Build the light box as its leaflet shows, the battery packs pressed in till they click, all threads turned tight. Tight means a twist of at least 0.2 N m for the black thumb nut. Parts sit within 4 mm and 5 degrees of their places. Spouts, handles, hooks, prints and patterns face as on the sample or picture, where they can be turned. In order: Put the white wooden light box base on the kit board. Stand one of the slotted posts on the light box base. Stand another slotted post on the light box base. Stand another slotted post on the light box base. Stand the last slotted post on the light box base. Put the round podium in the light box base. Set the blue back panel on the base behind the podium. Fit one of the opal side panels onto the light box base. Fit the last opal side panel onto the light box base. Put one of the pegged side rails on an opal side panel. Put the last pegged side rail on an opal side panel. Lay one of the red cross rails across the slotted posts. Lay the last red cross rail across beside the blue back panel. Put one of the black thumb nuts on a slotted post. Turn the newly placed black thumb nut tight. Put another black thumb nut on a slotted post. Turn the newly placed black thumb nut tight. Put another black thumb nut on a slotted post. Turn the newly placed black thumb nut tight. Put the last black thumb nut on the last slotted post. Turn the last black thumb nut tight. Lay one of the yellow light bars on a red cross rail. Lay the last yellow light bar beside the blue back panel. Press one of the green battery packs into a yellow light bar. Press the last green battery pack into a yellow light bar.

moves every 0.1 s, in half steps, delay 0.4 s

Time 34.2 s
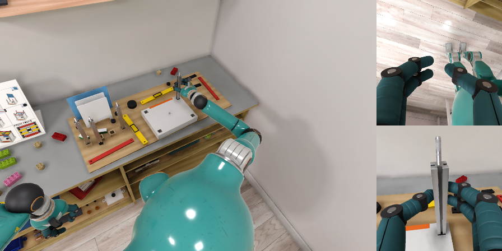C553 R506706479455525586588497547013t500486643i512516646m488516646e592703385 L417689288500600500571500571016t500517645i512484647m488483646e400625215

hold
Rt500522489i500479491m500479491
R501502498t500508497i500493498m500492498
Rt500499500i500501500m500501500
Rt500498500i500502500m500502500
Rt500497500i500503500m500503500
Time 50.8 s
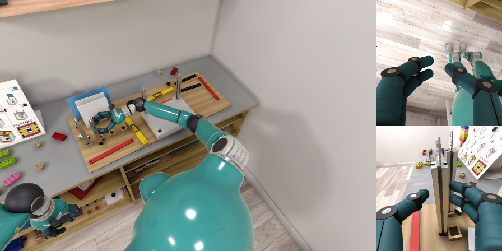C553 R408712401413524457456499590032t500475646i512524647m488523647e529700400 L417689288500600500571500571016t500517645i512484647m488483646e400625215

Rt500503501i500497501m500497501
Rt500504499i500497499m500497499
Rt500518491i500486494m500487494
Rt500530482i500477488m500478489
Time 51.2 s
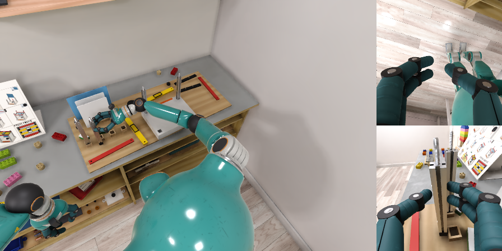C553 R408712401413524457456499590018t500482644i512517645m488518645e529700400 L417689288500600500571500571016t500517645i512484647m488483646e400625215

Rt500530481i500476488m500477489
Rt500530482i500474488m500475489
hold
Rt500529483
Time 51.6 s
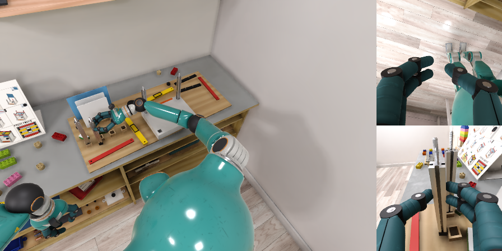C553 R408712401413524457456499590014t500484644i512516646m488516645e529700400 L417689288500600500571500571016t500517645i512484647m488483646e400625215

Rm500474488
R500492500
R500472500
R508450501
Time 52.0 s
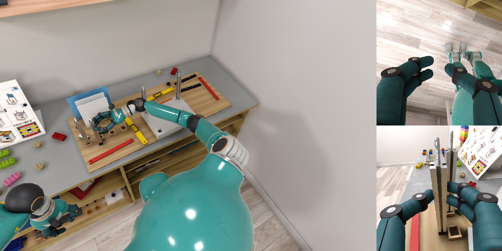C553 R408712401413524457456499590013t500486643i512516646m488516645e529700400 L417689288500600500571500571016t500517645i512484647m488483646e400625215

R528438506
R554438510500498500500
R588446518500496500500e580474528
R610456523498494499500e597476522
R622464526498494499500e604480512
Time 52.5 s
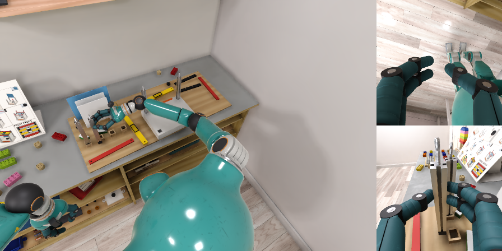C553 R408707401413524457456499590013t500486643i512516646m488516645e530698402 L417689288500600500571500571016t500517645i512484647m488483646e400625215

R622470524499492502500e602484500
R624476525499492502500
R625484528500492500500
R627492529498494499500
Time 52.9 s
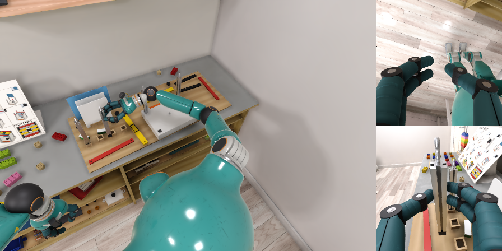C553 R425695404414525456454499589013t500486643i512516646m488516645e546692407 L417689288500600500571499571016t500517645i512484647m488483646e400625215

R625498528497494501500
R622506526499492502500
R610516523500492500500
R588526518500494500500
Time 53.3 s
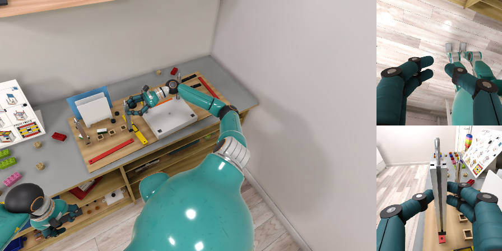C553 R452690409416525452450499587013t500486643i512516646m488516645e567688406 L417689288500600500571500571016t500517645i512484647m488483646e400625215

R564532512497496501500
R536532507497496501500e516506487
R516524503500498500500t500529484i500473487
R504512500
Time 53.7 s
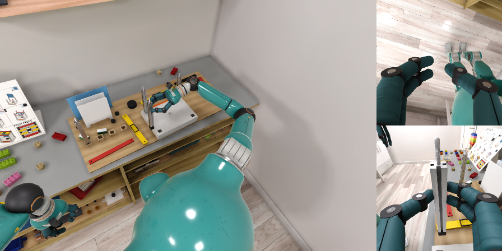C553 R477691414418525448446500584013t500486643i512516646m488516645e584686401 L417689288500600500571499571016t500517645i512484647m488483646e400625215

hold
hold
hold
R498504504
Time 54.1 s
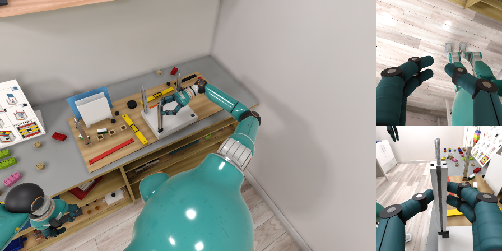C553 R486696416419524446444500583013t500486643i512516646m488516645e589687398 L417689288500600500571500571016t500517645i512484647m488483646e400625215

R494506504501500498500
R492508503503502499500
R492508503503502499500
R495508502503502499500
